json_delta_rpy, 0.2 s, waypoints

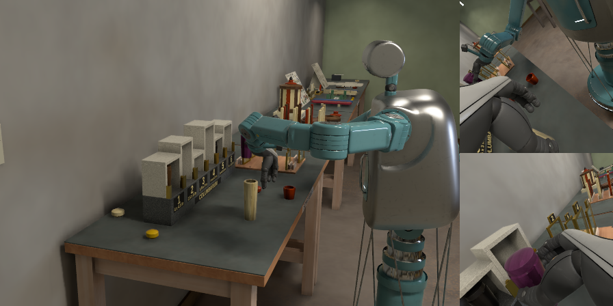R 642 -180 166, 90 20 -38, 22 -97 1, 44, tips 15 16 125, 21 76 126, 5 75 125. L 443 262 141, -1 1 -100, 9 100 1, 61, tips 15 -8 125, 21 -85 125, 4 -85 126. Base. Camera 89 1712 612, 31 -92 -25, -95 -32 1

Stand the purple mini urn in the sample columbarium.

{"right": {"position": {"x": 27.8, "y": -39.3, "z": 3.1}, "rotation": {"roll": -0.1, "pitch": -0.5, "yaw": -9.0}, "grip": 0.30, "thumb": {"thumb_x": 1.5, "thumb_y": 18.0, "thumb_z": -3.0}, "index": {"index_x": -0.2, "index_y": -10.2, "index_z": -1.8}, "middle": {"middle_x": 0.2, "middle_y": -6.8, "middle_z": -1.7}}, "left": {"position": {"x": 0.1, "y": 0.0, "z": 0.5}, "thumb": {"thumb_x": -0.2, "thumb_y": -0.1, "thumb_z": 0.0}, "index": {"index_x": 0.0, "index_y": 0.2, "index_z": 0.0}, "middle": {"middle_x": -0.2, "middle_y": -0.1, "middle_z": 0.0}}, "base": {"forward": 0.0, "left": -0.1, "turn_left": 0.0}}
